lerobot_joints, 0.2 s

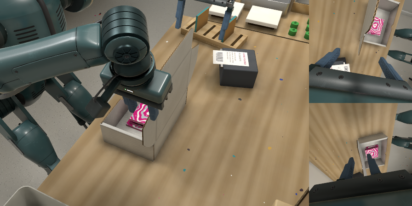R joints 112 26 -92 56 -63 101 -60, 561 -158 244, -6 26 -96, -100 -9 4, 36. L joints 107 32 -81 68 109 -102 -43, 539 163 247, 0 -26 -97, -100 -8 3, 110. Torso joints 294. Base. Camera 777 -485 660, -35 61 -71, 87 50 0
{"right_j1.pos": 111.6, "right_j2.pos": 25.7, "right_j3.pos": -92.3, "right_j4.pos": 55.8, "right_j5.pos": -62.8, "right_j6.pos": 101.2, "right_j7.pos": -59.6, "right_grip.pos": 33, "left_j1.pos": 107.2, "left_j2.pos": 31.6, "left_j3.pos": -81.0, "left_j4.pos": 67.8, "left_j5.pos": 109.4, "left_j6.pos": -102.4, "left_j7.pos": -42.6, "left_grip.pos": 100, "t1.pos": 294.4, "forward.pos": 0.0, "left.pos": 0.0, "turn_left.pos": 0.0}

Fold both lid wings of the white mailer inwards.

{"right_j1.pos": 111.2, "right_j2.pos": 25.7, "right_j3.pos": -92.4, "right_j4.pos": 55.9, "right_j5.pos": -63.1, "right_j6.pos": 100.7, "right_j7.pos": -59.8, "right_grip.pos": 33, "left_j1.pos": 106.6, "left_j2.pos": 31.5, "left_j3.pos": -81.3, "left_j4.pos": 67.9, "left_j5.pos": 108.6, "left_j6.pos": -101.7, "left_j7.pos": -43.3, "left_grip.pos": 100, "t1.pos": 294.5, "forward.pos": 0.0, "left.pos": 0.0, "turn_left.pos": 0.0}
